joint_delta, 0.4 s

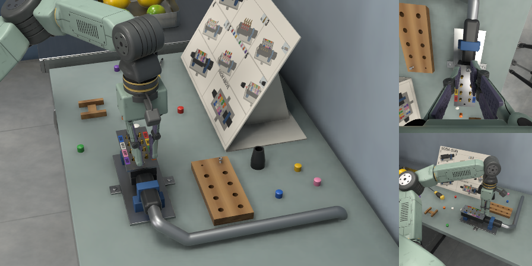R joints -45 113 72 103 63 101 20, 662 -95 110, 0 0 -100, -100 -10 0, 20. Torso joints 583. Camera 521 -1103 905, 19 78 -60, 97 -24 0

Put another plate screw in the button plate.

R558505531330537546632501
